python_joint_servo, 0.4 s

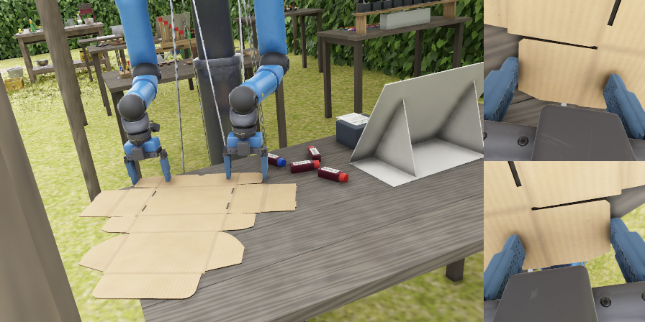R joints -11 -11 103 3 -91 11, 361 -149 18, 0 6 -100, 0 -100 -6, 94. L joints -12 -11 102 3 -91 12, 361 142 18, 0 -6 -100, 0 -100 6, 94. Torso joints 768. Base. Camera 1475 331 536, -91 -16 -39, -13 99 -11
right.servo_j([-0.189, -0.191, 1.791, 0.056, -1.593, 0.192])
right.gripper.move(0.094)
left.servo_j([-0.212, -0.187, 1.787, 0.059, -1.592, 0.216])
left.gripper.move(0.094)
torso.move(0.768)
base.move(0.000, 0.000, 0.000)

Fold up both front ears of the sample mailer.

right.servo_j([0.082, -0.200, 1.853, 0.439, -1.684, -0.035])
left.servo_j([0.054, -0.205, 1.859, 0.436, -1.670, -0.010])
